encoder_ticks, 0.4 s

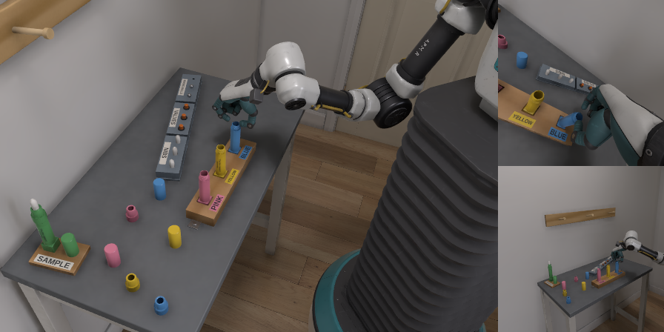R joints 13 10 108 -18 -94 45, 457 -356 107, 0 0 -100, 65 -76 0, 14, tips 18 26 107, 17 67 108, 7 43 73, -10 42 63, -21 39 58. Torso joints 343. Base. Camera 817 430 833, -32 -63 -71, -91 41 5
2193,2165,3280,1849,979,2559,14,18,26,107,17,67,108,7,43,73,-10,42,63,-21,39,58,343,0,0,2048

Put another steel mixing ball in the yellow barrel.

2202,2199,3295,1888,957,2553,13,18,27,107,17,67,108,7,43,74,-10,41,64,-21,39,59,343,0,0,2048
